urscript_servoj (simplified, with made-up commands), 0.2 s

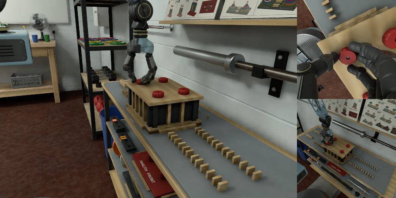R joints -14 35 -9 123 11 22 30, 589 50 156, -1 -1 -100, 83 -55 0, 41, tips 0 -29 175, 30 13 173, 0 35 179, -30 13 174. Torso joints 585. Camera 180 -800 389, 44 83 -33, 89 -47 1
servoj([-0.2383, 0.6175, -0.1513, 2.1552, 0.1878, 0.3897, 0.5232])
rq_move(186)
set_thumb([0.000, -0.029, 0.175])
set_index([0.030, 0.013, 0.173])
set_middle([0.000, 0.035, 0.179])
set_ring([-0.030, 0.013, 0.174])
set_torso([0.585])

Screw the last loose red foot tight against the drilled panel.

servoj([-0.2403, 0.6189, -0.1532, 2.1530, 0.1907, 0.3896, 0.5293])
rq_move(152)
set_thumb([0.000, -0.041, 0.176])
set_index([0.030, 0.035, 0.177])
set_middle([0.000, 0.046, 0.178])
set_ring([-0.030, 0.033, 0.178])
